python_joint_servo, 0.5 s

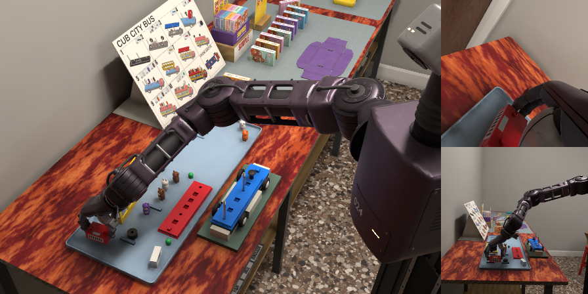R joints 66 49 -93 73 39 -54 84, 581 -345 46, 0 0 -100, 82 -58 0, 51, tips 12 6 105, 20 70 105, 5 70 105, -8 33 50, -17 33 45. Torso joints 704. Base. Camera 514 477 987, -20 -72 -66, -96 26 0
arm.servo_j([1.146, 0.861, -1.629, 1.280, 0.675, -0.935, 1.467])
arm.gripper.move(0.051)
arm.move_thumb(0.012, 0.006, 0.105)
arm.move_index(0.020, 0.070, 0.105)
arm.move_middle(0.005, 0.070, 0.105)
arm.move_ring(-0.008, 0.033, 0.050)
arm.move_little(-0.017, 0.033, 0.045)
torso.move(0.704)
base.move(0.000, 0.000, 0.000)

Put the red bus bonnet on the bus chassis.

arm.servo_j([1.272, 1.144, -1.792, 1.557, 0.979, -0.517, 0.700])
arm.gripper.move(0.036)
arm.move_thumb(0.013, 0.028, 0.102)
arm.move_index(0.019, 0.058, 0.104)
arm.move_middle(0.005, 0.058, 0.103)
arm.move_ring(-0.008, 0.035, 0.048)
arm.move_little(-0.017, 0.034, 0.043)
